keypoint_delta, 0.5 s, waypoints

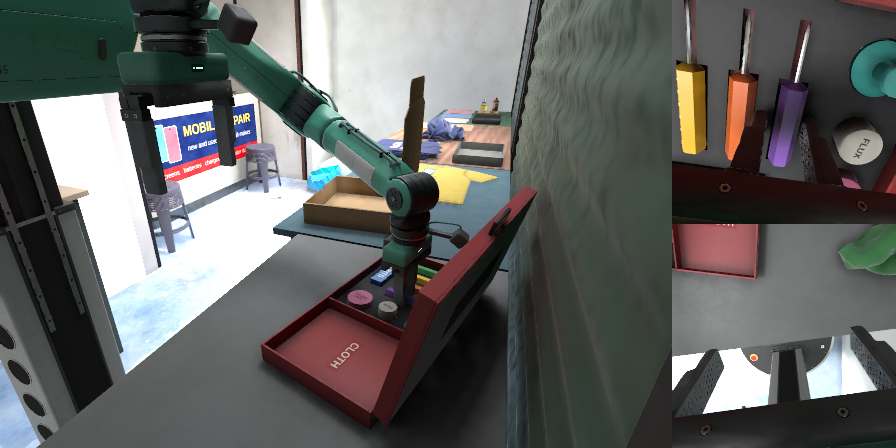R -164 112 421, 0 100 0, -36 0 -93, 110. L 132 423 620, 1 100 1, -62 1 -79, 29. Base. Camera 448, 0 40 92, 100 1 0

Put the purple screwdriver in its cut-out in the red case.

R501500500 L499489498504500504498500496 B500500500
